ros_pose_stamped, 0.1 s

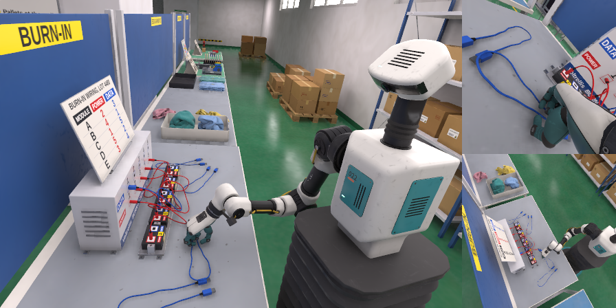R 403 -309 848, 0 -4 -100, 100 7 0, 6, tips 18 32 106, 18 62 107, 6 43 75, -10 40 66, -21 39 59. Base. Camera 582 451 1619, -31 -84 -44, -95 31 8
pose: {position: {x: 0.4026, y: -0.3090, z: 0.8481}, orientation: {x: 0.683, y: 0.730, z: -0.013, w: 0.014}}
gripper: {position: 0.0058}
thumb: {thumb_x: 0.0177, thumb_y: 0.0319, thumb_z: 0.1061}
index: {index_x: 0.0179, index_y: 0.0624, index_z: 0.1075}
middle: {middle_x: 0.0063, middle_y: 0.0431, middle_z: 0.0745}
ring: {ring_x: -0.0099, ring_y: 0.0399, ring_z: 0.0662}
little: {little_x: -0.0213, little_y: 0.0391, little_z: 0.0594}
base: {forward: 0.0000, left: 0.0000, turn_left: 0.000}

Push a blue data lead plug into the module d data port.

pose: {position: {x: 0.4023, y: -0.3090, z: 0.8424}, orientation: {x: 0.683, y: 0.730, z: -0.013, w: 0.015}}
gripper: {position: 0.0061}
thumb: {thumb_x: 0.0178, thumb_y: 0.0323, thumb_z: 0.1064}
index: {index_x: 0.0177, index_y: 0.0625, index_z: 0.1075}
middle: {middle_x: 0.0062, middle_y: 0.0431, middle_z: 0.0746}
ring: {ring_x: -0.0099, ring_y: 0.0399, ring_z: 0.0663}
little: {little_x: -0.0210, little_y: 0.0391, little_z: 0.0591}
base: {forward: 0.0002, left: -0.0001, turn_left: 0.001}
